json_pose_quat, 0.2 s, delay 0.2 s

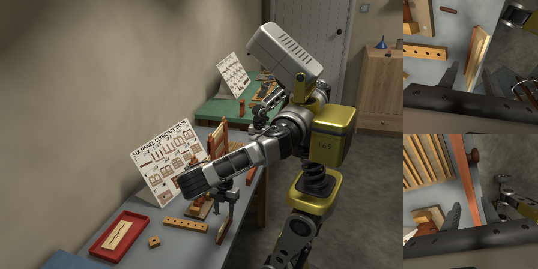R 344 -274 99, 0 0 -100, -98 -20 0, 43. L 245 262 99, -3 17 -99, -99 -17 0, 50. Base. Camera -253 991 947, 54 -69 -48, -81 -57 -9
{"right": {"position": [0.344, -0.274, 0.099], "rotation": [0.000, 0.776, -0.631, -0.002], "gripper": 0.043}, "left": {"position": [0.245, 0.262, 0.099], "rotation": [0.055, -0.762, 0.642, 0.066], "gripper": 0.050}, "base": [0.000, 0.000, 0.000]}

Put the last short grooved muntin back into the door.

{"right": {"position": [0.345, -0.274, 0.099]}, "left": {"position": [0.244, 0.261, 0.047], "rotation": [0.056, -0.761, 0.643, 0.066]}}
